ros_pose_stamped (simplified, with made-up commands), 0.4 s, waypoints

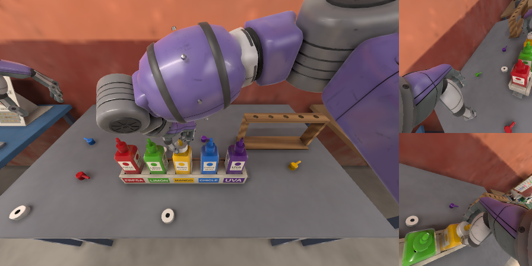R 436 58 181, 0 0 -100, 75 -66 0, 29, tips 7 24 123, 24 67 125, 7 69 126, -10 43 56. L 491 437 287, 0 0 -100, -87 50 0, 65, tips 15 -7 125, 21 -86 126, 4 -87 126, -12 -86 121. Base. Head 0 45. Camera 176 1 490, 71 0 -71, 0 -100 0
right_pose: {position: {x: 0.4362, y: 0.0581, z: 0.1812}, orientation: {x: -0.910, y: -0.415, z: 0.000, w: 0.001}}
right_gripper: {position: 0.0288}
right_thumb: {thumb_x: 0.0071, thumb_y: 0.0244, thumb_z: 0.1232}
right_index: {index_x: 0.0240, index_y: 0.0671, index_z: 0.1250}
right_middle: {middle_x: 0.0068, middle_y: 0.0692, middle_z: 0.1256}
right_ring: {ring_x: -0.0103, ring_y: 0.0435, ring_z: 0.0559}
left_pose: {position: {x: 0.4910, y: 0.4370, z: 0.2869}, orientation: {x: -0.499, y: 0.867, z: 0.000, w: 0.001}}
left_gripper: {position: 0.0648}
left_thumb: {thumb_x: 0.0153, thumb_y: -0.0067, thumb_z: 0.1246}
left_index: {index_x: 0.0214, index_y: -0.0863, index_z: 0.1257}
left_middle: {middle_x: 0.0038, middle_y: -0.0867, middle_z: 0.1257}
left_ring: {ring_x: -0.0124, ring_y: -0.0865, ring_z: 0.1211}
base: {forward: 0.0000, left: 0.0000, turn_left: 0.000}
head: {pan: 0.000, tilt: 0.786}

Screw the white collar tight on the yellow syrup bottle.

right_pose: {position: {x: 0.4358, y: 0.0574, z: 0.1822}, orientation: {x: -0.988, y: -0.156, z: 0.000, w: -0.001}}
right_gripper: {position: 0.0111}
right_thumb: {thumb_x: 0.0246, thumb_y: 0.0491, thumb_z: 0.1162}
right_index: {index_x: 0.0220, index_y: 0.0557, index_z: 0.1220}
right_middle: {middle_x: 0.0058, middle_y: 0.0560, middle_z: 0.1205}
right_ring: {ring_x: -0.0103, ring_y: 0.0436, ring_z: 0.0559}
left_pose: {position: {x: 0.4908, y: 0.4366, z: 0.2869}, orientation: {x: -0.499, y: 0.867, z: -0.001, w: 0.001}}
left_gripper: {position: 0.0649}
left_index: {index_x: 0.0214, index_y: -0.0870, index_z: 0.1257}
left_middle: {middle_x: 0.0038, middle_y: -0.0872, middle_z: 0.1257}
left_ring: {ring_x: -0.0124, ring_y: -0.0867, ring_z: 0.1212}
base: {forward: -0.0002, left: 0.0000, turn_left: 0.000}
